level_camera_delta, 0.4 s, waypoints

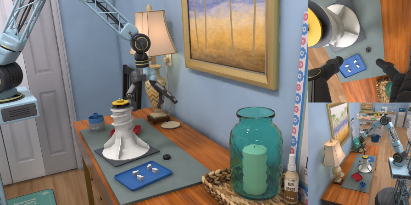R -67 393 1398, 1 100 -1, 99 -1 11, 87, tips 0 -56 176, 30 125 157, 0 55 178, -30 125 157. Camera 1414, -2 26 96, 100 8 0

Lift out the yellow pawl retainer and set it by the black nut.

R429438539501493502504t500498500i500500500m500501500r500500500
